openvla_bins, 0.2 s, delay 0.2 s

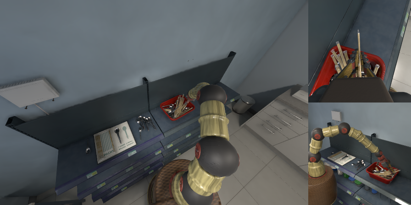R 384 -24 1112, 25 16 95, 78 55 -30, 4. Base. Camera 957, 0 -66 -75

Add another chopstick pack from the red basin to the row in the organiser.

138 111 124 128 128 128 0 128 128 128
